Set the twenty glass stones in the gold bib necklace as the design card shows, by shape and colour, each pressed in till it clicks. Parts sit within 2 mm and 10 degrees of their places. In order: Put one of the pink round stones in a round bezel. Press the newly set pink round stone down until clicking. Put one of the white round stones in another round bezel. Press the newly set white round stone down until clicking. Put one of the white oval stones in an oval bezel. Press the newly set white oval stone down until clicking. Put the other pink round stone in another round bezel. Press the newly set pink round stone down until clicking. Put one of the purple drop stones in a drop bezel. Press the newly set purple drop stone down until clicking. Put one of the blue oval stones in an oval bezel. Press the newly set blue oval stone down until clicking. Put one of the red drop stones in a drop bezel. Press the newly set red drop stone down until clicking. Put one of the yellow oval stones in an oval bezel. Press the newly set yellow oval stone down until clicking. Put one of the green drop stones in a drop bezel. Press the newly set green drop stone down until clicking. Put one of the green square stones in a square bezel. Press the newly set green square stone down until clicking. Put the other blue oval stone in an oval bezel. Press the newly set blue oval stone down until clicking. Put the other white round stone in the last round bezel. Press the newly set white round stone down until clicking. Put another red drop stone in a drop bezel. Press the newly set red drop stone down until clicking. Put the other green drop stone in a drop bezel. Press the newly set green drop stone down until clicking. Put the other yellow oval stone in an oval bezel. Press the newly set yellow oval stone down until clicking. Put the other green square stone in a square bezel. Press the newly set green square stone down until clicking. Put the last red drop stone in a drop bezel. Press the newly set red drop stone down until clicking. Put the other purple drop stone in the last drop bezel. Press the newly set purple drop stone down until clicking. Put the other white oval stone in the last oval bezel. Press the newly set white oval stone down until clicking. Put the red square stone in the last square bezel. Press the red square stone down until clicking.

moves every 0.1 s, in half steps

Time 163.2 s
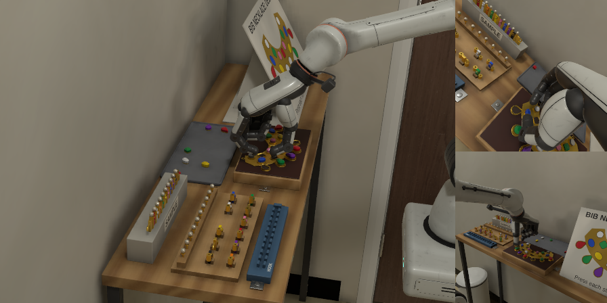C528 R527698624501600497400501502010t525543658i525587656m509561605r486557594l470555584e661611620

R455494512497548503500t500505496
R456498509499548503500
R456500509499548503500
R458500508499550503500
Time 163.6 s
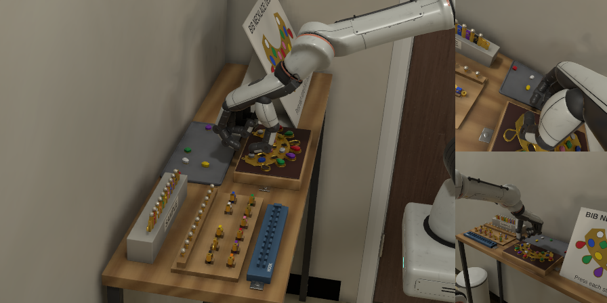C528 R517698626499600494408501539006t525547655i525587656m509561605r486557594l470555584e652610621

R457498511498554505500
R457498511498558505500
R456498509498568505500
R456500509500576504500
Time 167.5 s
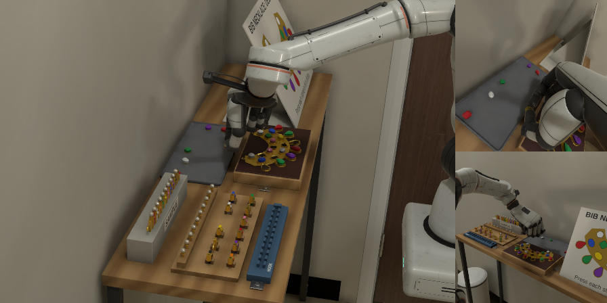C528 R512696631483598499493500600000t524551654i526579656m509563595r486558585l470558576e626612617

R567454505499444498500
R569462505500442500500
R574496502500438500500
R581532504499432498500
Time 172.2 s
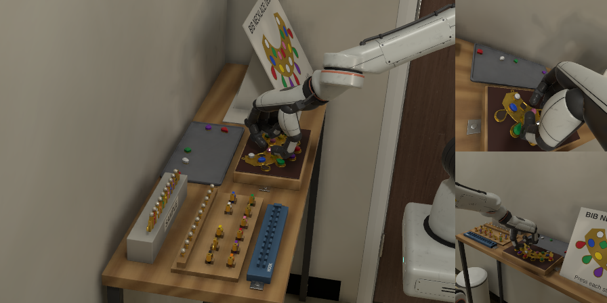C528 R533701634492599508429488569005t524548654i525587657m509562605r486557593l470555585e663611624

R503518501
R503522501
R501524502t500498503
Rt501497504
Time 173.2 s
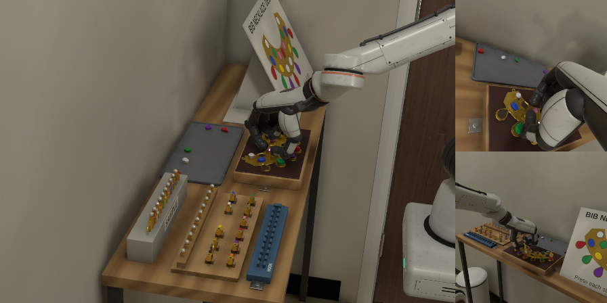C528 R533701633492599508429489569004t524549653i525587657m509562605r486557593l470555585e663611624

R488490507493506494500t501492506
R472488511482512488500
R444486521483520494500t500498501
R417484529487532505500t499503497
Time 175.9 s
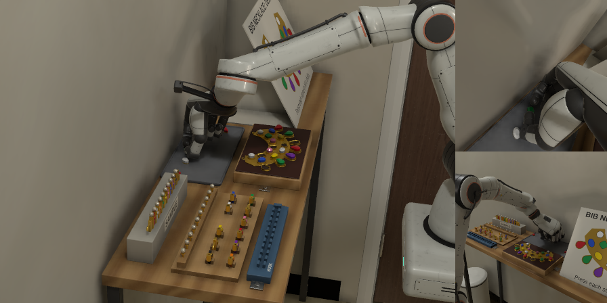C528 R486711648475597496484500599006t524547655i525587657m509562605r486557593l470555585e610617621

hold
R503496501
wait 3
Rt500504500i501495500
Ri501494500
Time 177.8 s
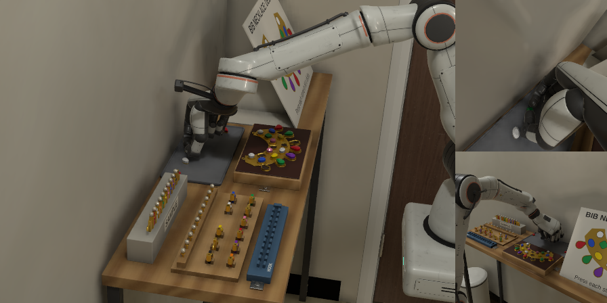C528 R486710648475597496484500599001t524550655i526581657m509562597r486558586l470557578e611617621

R517492500500488500500
R525494497498482501500
R529498497498478501500i500498499
R525500498500480500500t500501500
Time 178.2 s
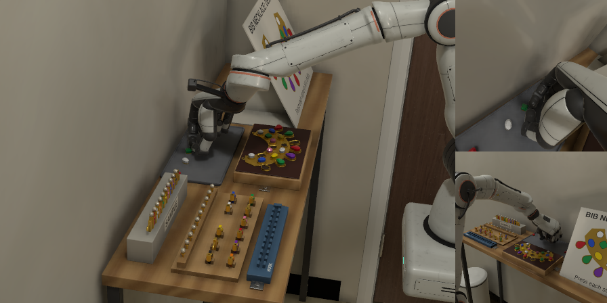C528 R490709647476597493471500596000t524552654i526579656m509562597r486558586l470557578e618614621

R513500499500490500500t500502501i500497500m500500509r500499508l501498507
Rt500504501i500496501
R503500501t500504501i500496501
Rt500504500
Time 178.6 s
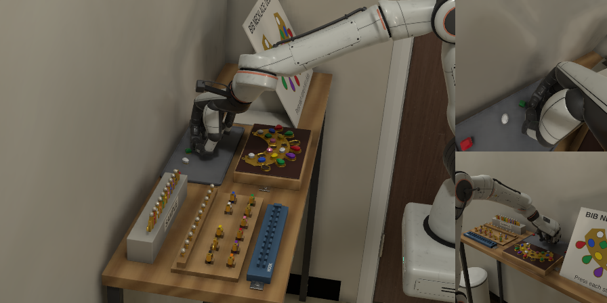C528 R492709647476597492467500594000t524556655i526576657m509562605r486557593l470555585e620613622

Rt500501500i500499499
R503496501t500500499i500498498
R503488501500498500500t500497499i500501499
R503478503500494500500t500493500i499508500
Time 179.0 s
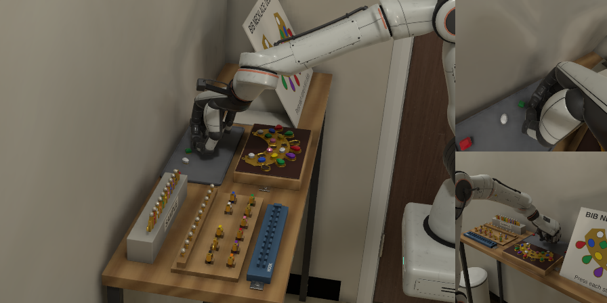C528 R492708647476597491466500594000t524555654i526576656m509562605r486557594l470555585e621613622

R510462509502474495500t500490500i498512500
R519452516506454489500i499511500
R523454519506448489500i499506500
R522462517507448491500
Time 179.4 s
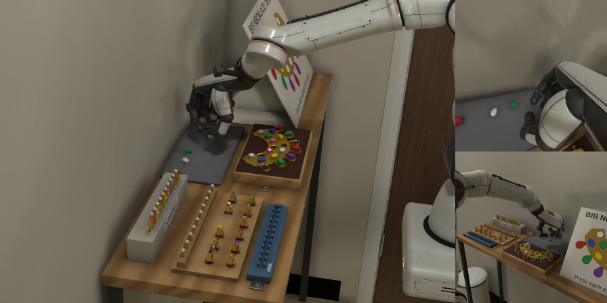C528 R496699650487599489437500578008t524546654i525588657m509562605r486557594l470555585e628611623

R522466517508448493500
R521472515510450492500
R521480515510452494500
R520486513509450494500
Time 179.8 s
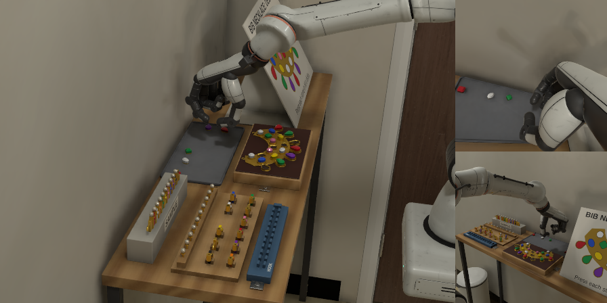C528 R501694653496600494412499548008t524545654i525588657m509562605r486557594l470555585e634610624

R520488513509452494500
R518490512509458496500
R515496511507466497500
R509500507504480499500
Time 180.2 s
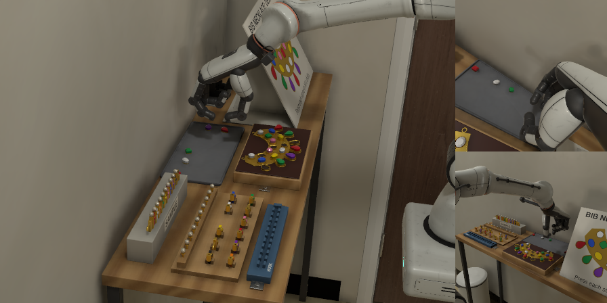C528 R504693656500600500402500520008t524545654i525588657m509562605r486557594l470555585e636610625

hold
hold
hold
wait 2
R504500499
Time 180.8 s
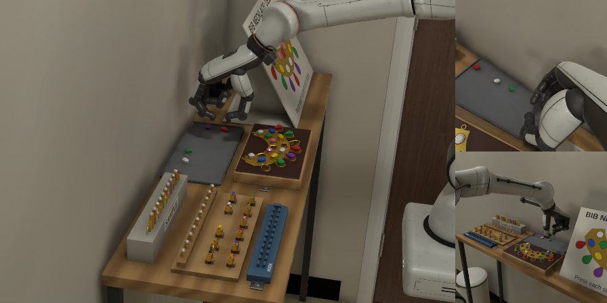C528 R505693656500600500402500519008t524545654i525588657m509562605r486557594l470555585e635610625

hold
R502500499
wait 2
R500498494498510501500t500501500
R498498486496524501500i500499500
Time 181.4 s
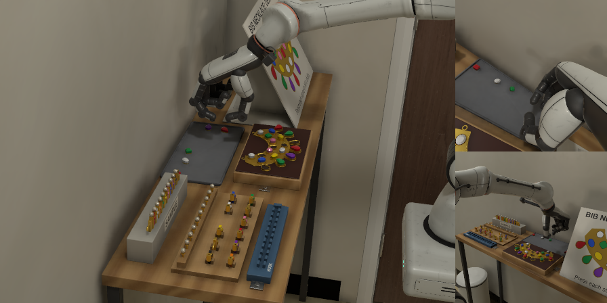C528 R505693655500600499403500522008t524546654i525588657m509562605r486557594l470555585e636610625

R496498480496534501500
R495498476494542502500
R492500475494546502500
R487506479495548504500
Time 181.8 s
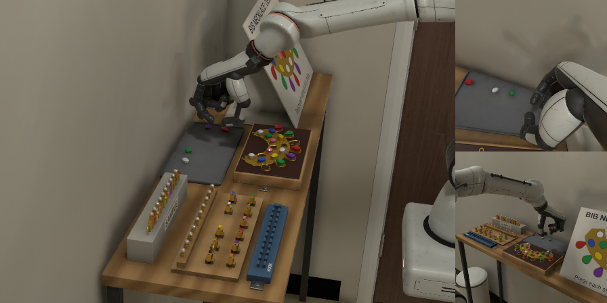C528 R503694650497600495414500551007t524546654i525587657m509562605r486557594l470555585e636610623

R482512481495550504500
R478516483495552504500
R467524487496560506500
R455536495497568508500
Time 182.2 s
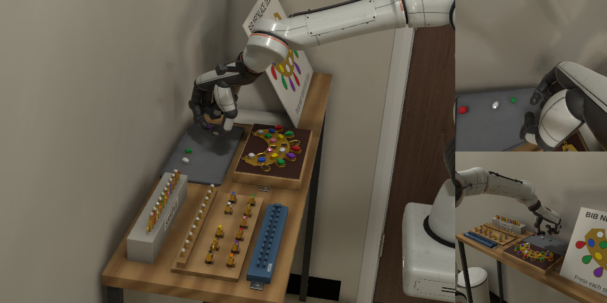C528 R497697646490599493443500582007t524546654i525587657m509562605r486557594l470555585e627612622

R450544499497568508500
R456546503499556507500
R469540504500538504500
R486530502501518502500
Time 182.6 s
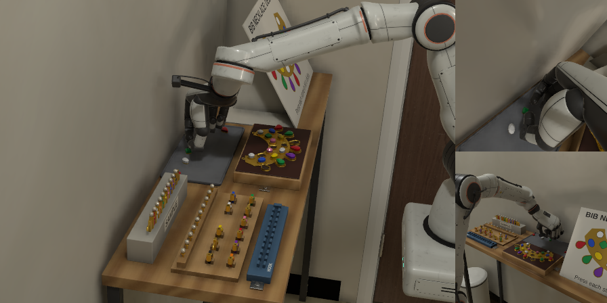C528 R487707647483598496482500598007t524546654i525587657m509562605r486557594l470555585e609618620

R496514501500506500500
hold
hold
hold
R503500501
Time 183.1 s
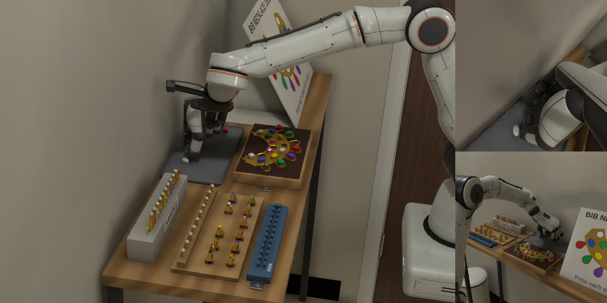C528 R487709647483599497484500599007t524546654i525587657m509562605r486557594l470555585e607619620

Rt500502500i500497500
R501504502t500504500i501495500
R501510502
Rt500504500i501495500
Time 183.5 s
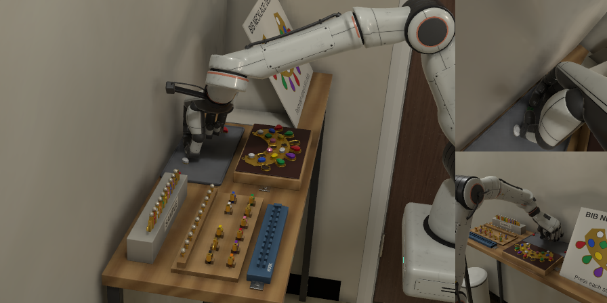C528 R486710647483599497484500599002t524549654i526583657m509562605r486557594l470555585e607619620

Ri500495500
Rt500498500i500495500
Rt500500499i500499498m500500499r500500499l500500499
Rt500502499i500498498m500500496r500500496l500500497
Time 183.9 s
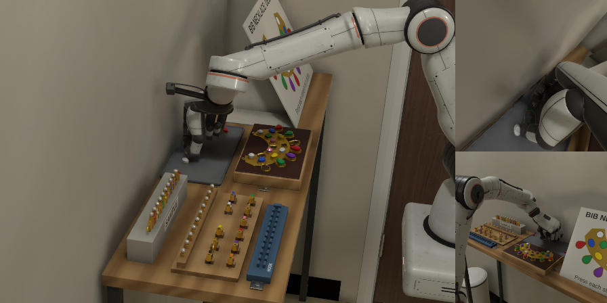C528 R486711647483599497484500599000t524549654i526580657m509562605r486557594l470555585e607619620

Rm500499495l501500496
Rt500504499i500497499m500500495r500500496l501501496
Rm500500495r500500496l501501496
R503498501m500500496r500500496
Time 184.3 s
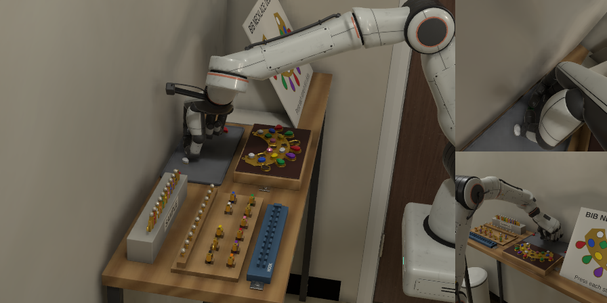C528 R486711647483599497484500599000t524550654i526580656m509562599r486557588l470556580e607619620

R503490501m500500496r500501496l500501497
R508478499501498502500
R529464493501494502500
R554454485500488500500t501503499m500501499r499502499l500501499
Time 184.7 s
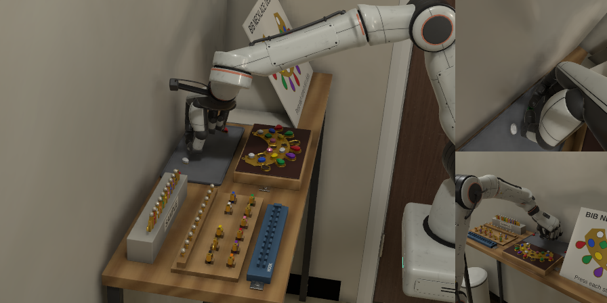C528 R489707646483598497482500598000t524550654i526580656m510562595r486558585l470557577e611617620

R581454476500480500500
R599460469499476498500
R610474467499474498500
R610488467499474498500
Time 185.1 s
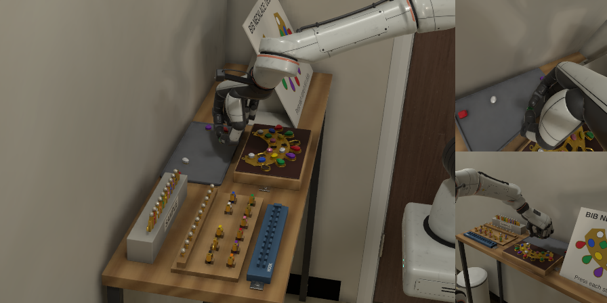C528 R509698639483598494465499594000t524550655i526580656m510563594r486559584l469558576e636610621

R601498468499476498500
R588500473499478498500
R558506483499486496500
R529512493499492496500
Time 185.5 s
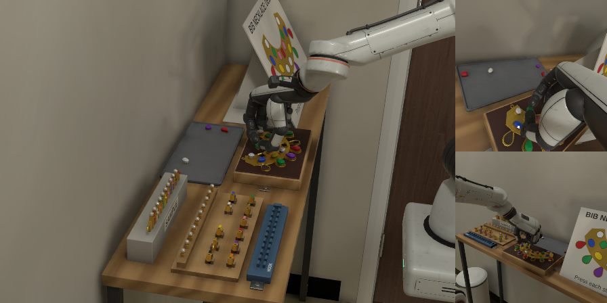C528 R528699633484598492452499587000t524550655i526580656m510563594r486559584l469558576e658610623

R509516496
R502514499
R500508500
hold
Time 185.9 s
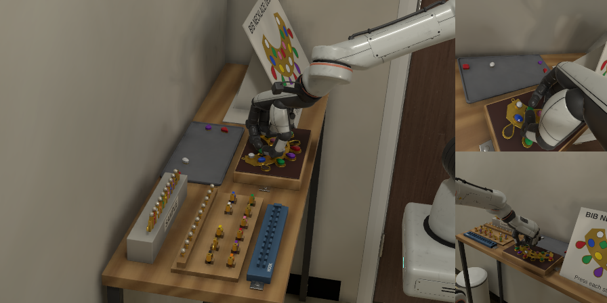C528 R529702633485599492450500587000t524550655i526580656m510563594r486559584l469558576e658610623

hold
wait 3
R499498503
hold
hold
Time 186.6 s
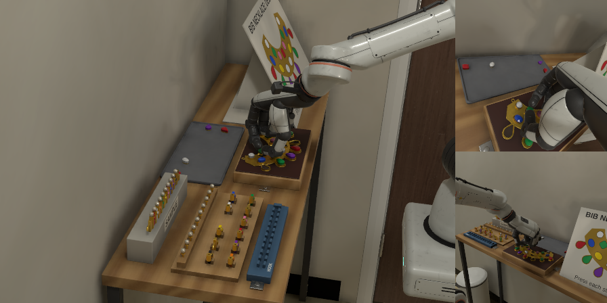C528 R529701633485599491450500587000t524550655i526580656m510563594r486559584l469558576e658610623

hold
R501502502
R501504502
R503506501
R502504499
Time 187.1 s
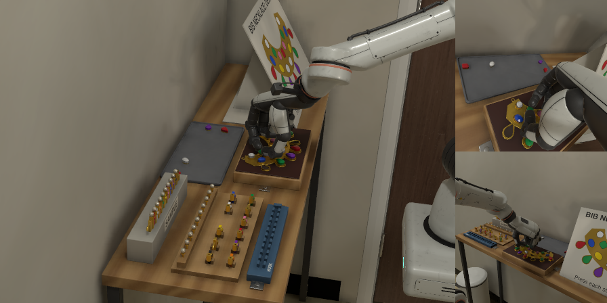C528 R529702633485599491450500587000t524550655i526580656m510563594r486559584l469558576e658610623

R500504500
hold
hold
hold
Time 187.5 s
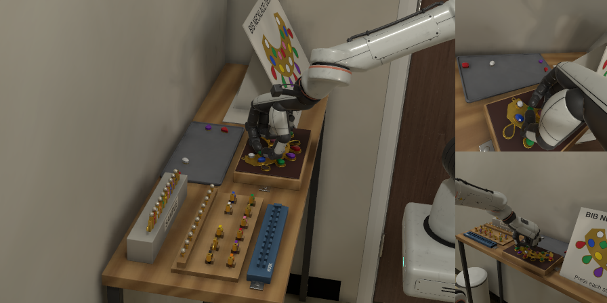C528 R529703633485599491450500587000t525550655i526580657m510563594r486559584l469558576e657610623

Rt500502499i500499500
Rt500499500i500500501
Ri500501500
Rt500498500i500502500
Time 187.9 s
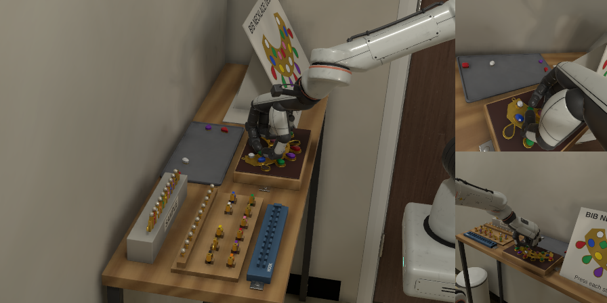C528 R529703633485599491450500587000t524550654i526580657m510563594r486559584l469558576e657610623

Rt500497500i500503499
Rt500496500i499506500m500500503r500499502l500499502
Rr500500503
Rm500500503r500500503l500500502
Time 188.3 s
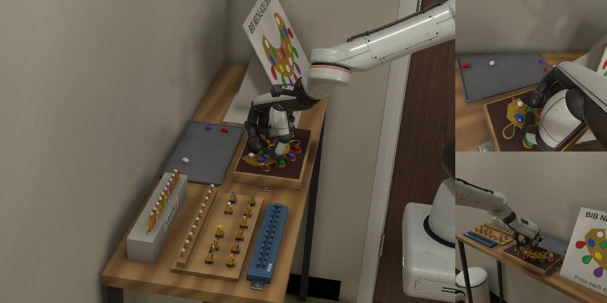C528 R529703633485599491450500587006t524547654i525586657m510563597r486559586l469557578e657610623

Rm500499502r500500502l501500502
Rt501498501r500499501
R500496500
R500488500
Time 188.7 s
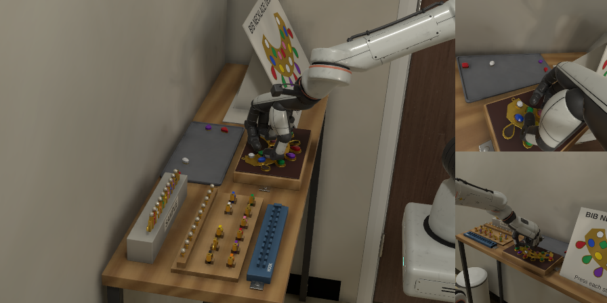C528 R529703633485599491450500587008t524545655i525587657m510562599r486558588l469557580e657610623

R499482503506502498500
R495484509517502493500t500501500m499500503r500499502l500499502
R490492513522500489500t500502500r500500503l500500502
R490498513525502488500m499500503r500500503l500500502
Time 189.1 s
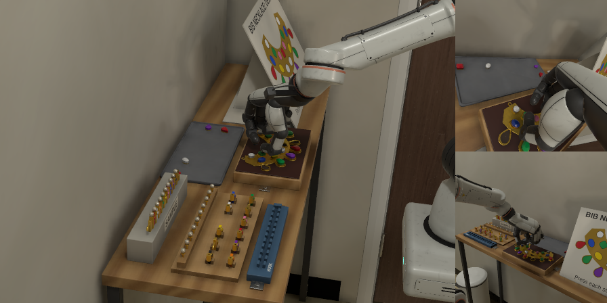C528 R528700635491600504451492587007t525546655i525587657m509561601r486558590l469557581e653610622

R493504509520502492500m500500503r500500503l501500502
R498510505509500496500m500500503l501499503
R501516502m500500503r500499502l501499502
R501518502m500501502
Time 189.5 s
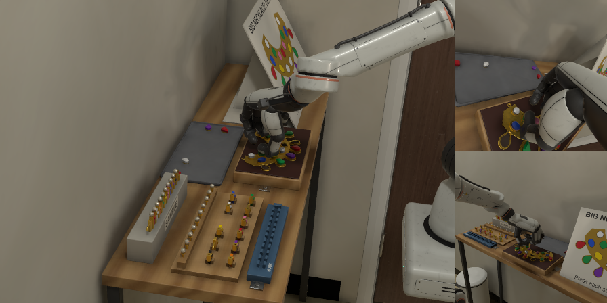C528 R527701636494599510451488586005t525548653i525587657m509561604r486557593l470556584e648609622

R501522502r500500501
R503522503
R503522503t500497503
Rt500496505
Rt500495505
Rt500494506
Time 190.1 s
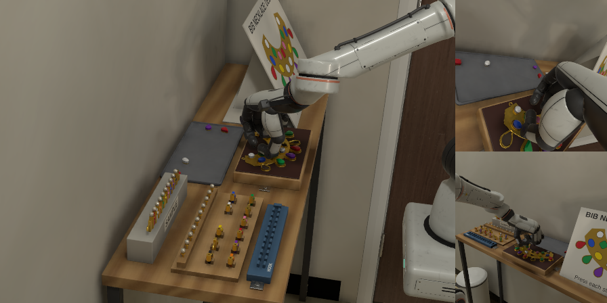C528 R527702636494599510450488586003t524550651i525587657m509562605r486557593l470556584e648609622

Rt500493507
R502512506
R501498504t500492508
R498490512495504498500t499492507
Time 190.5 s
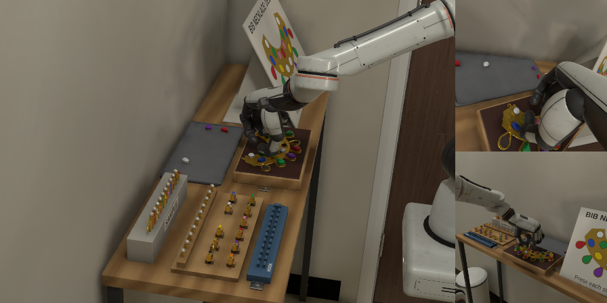C528 R527701637494599509451489586006t525547656i525587657m509562605r486557593l470556584e648610622

R493488525484512491500
R480488547481526495500t499496502
R467488569488540503500t500502498
R461492585495552509500t500505496
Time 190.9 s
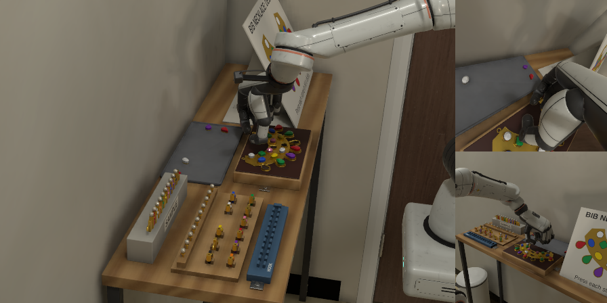C528 R522698648496600498473501596011t524543658i525587657m509562605r486557593l470556584e641610621

R457498593499558513500t500505496m500500501
R457510597501560513500t500503497
R456524595503560512500
R459534585504554511500
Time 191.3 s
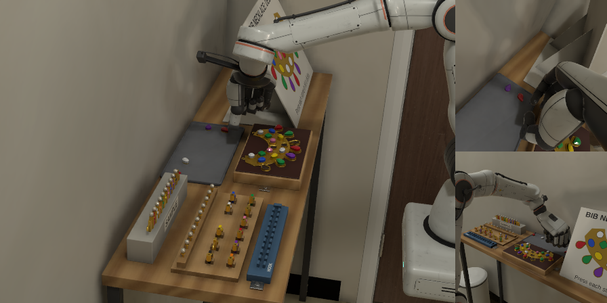C528 R512702669487599501518501598006t524547655i525587657m509562605r486557593l470556584e622613624

R467538569506544509500
R479534545505530507500
R492526523504514505500
R499512507503504503500
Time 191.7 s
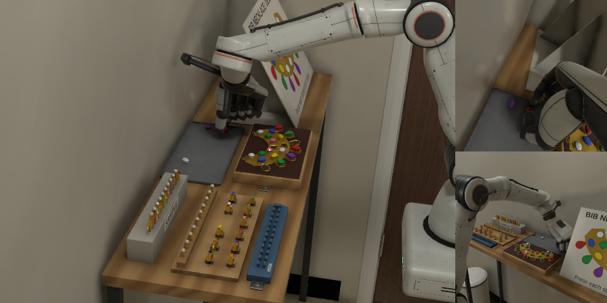C528 R507709677484599506536500593006t524547655i525587657m509562605r486557594l470556584e609618627

hold
hold
hold
hold
R502506499t500501500i500497500
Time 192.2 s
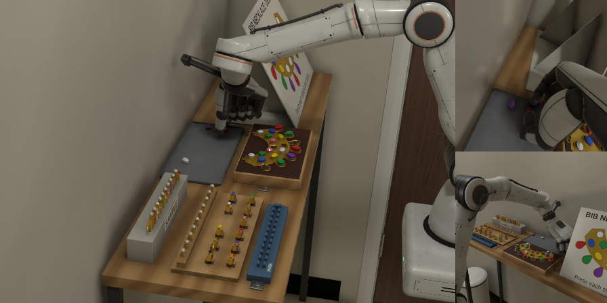C528 R507709678484598506536500593006t524547655i525587657m509562605r486557594l470556584e609618627

R502510499t500504500i501495500
R502508499i501494500
Rt500504500i501494500
Rt500499500i500498500
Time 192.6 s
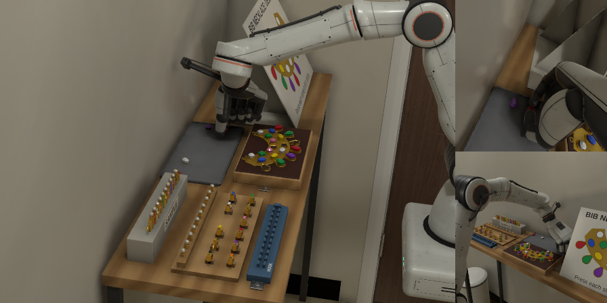C528 R507711677484598506536500593001t524550655i526582658m509562605r486557594l470556584e608618627

Rt500500499i500498498m500500499r500500499
Rt500501499i500498498m500500496r500500496l500500497
Rt501503498i501497498m500499495l501500496
Rm500500495r500500496
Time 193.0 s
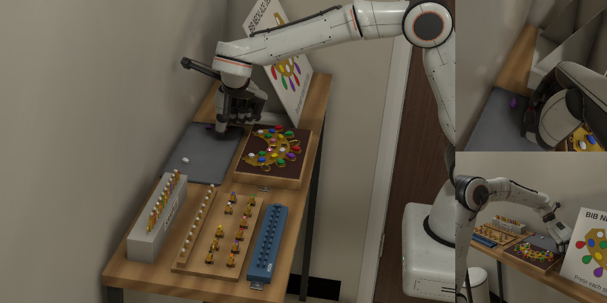C528 R507711677484598506536500593000t524549654i526581656m509561601r486557590l470556581e608618627

Rm500500495r500500496l501501496
R503496501i500498500r500501496
R503488497500494500500t500502500m500501497l500501498
R505478491500486500500
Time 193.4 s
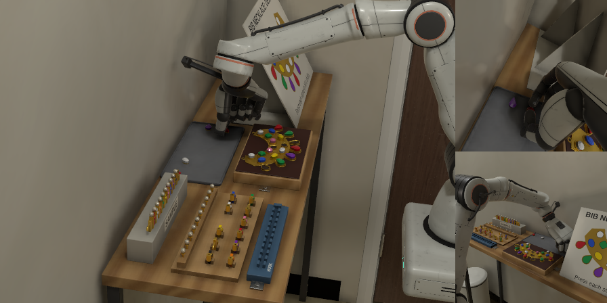C528 R507709677484598506533500594000t525550654i526581657m509562597r486558586l470557578e609618627

R510466483500476500500t500502500r499501500
R514458475500466500500t500503499i500498499
R518454465500452500500
R521460457498438501500
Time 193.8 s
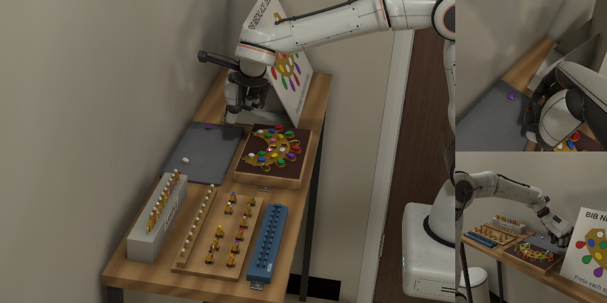C528 R510701670483599501502500600000t524550655i526581657m509563596r486558586l470557578e622613624

R524472447498426501500
R524486443498420501500i500497499r500501499
R523494445498424501500t501504499m500500499l500500499
R523498450498430501500r500501498
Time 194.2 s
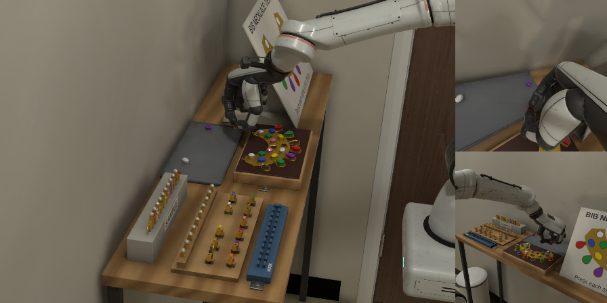C528 R515698657486599491447500585000t524550655i526581657m509563596r486559585l469557577e643610622

R521498455498438501500m500500499
R516498459496444501500m500500499l501501499
R514498464496450501500
R514498466498452501500
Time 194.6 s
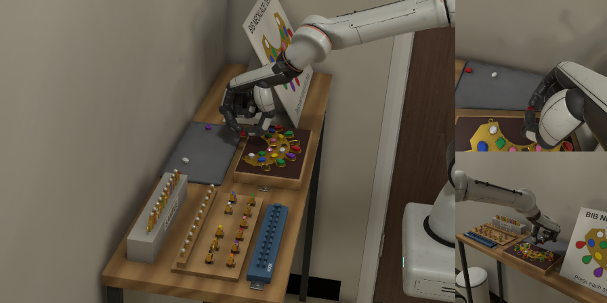C528 R518698648491599487417500555000t525551655i526581657m509563595r486559584l469558576e652610620

R514498466498454501500
R514498464496454501500
R512500465496454500500
R512498465496454500500
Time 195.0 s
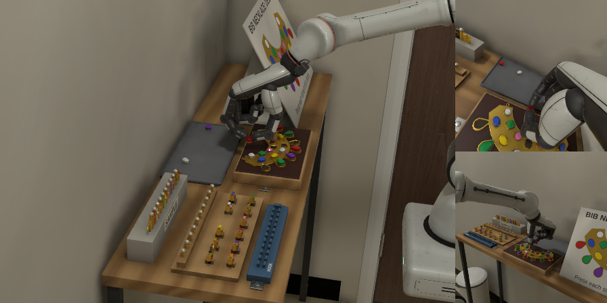C528 R521698640496599484403500523000t525551655i526581657m509563595r486559584l469558576e653610620

R513500462497450499500
R513498458497446499500
R514498455496442500500
R517498452496436500500
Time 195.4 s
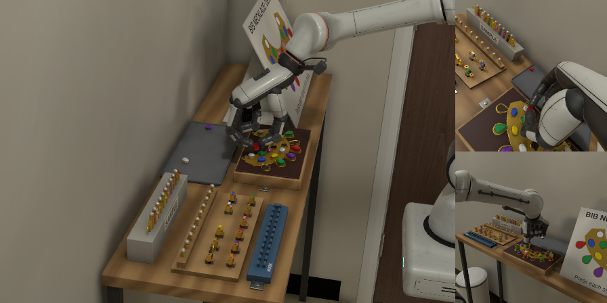C528 R525698630503599485402500480000t525551655i526581657m509563595r486559584l469558576e650609620

R519500445495430498500
R518500448495436498500
R514500455495444498500
R513504467497456497500
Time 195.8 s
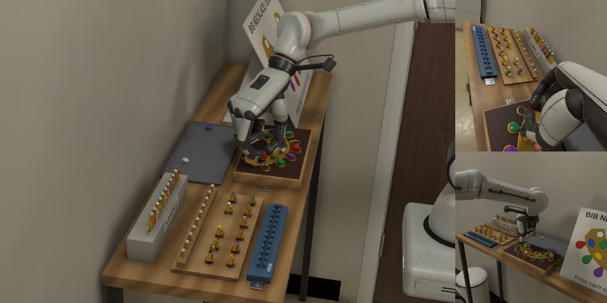C528 R528698620510599488421500438000t525551655i526581657m509563595r486559584l469558576e642610623

R509512475497470497500
R507516484497482497500
R504514494
R502508499497498499500t500502498
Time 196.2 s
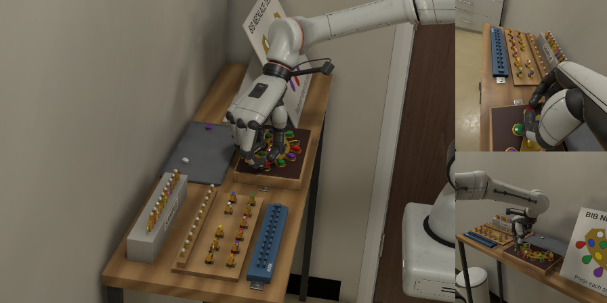C528 R530701617512599488429500429000t525551655i526581657m509563595r486559584l469558576e637610624

Rl501499500
R501500502t500502499m500500501r500500501l501499501
hold
Rm500500502
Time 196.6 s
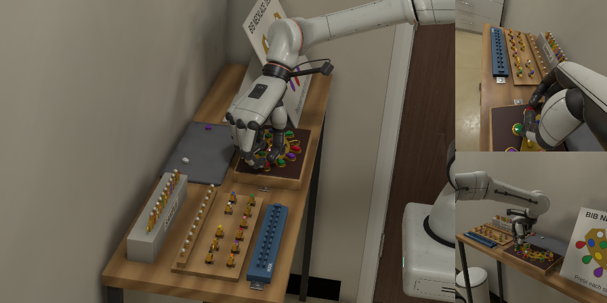C528 R530701617512598488429500429000t525550655i526581657m509562595r486559585l470557577e637610624

R501500502500502500500
R501502504500504500500
R501504504500504500500
R501504502
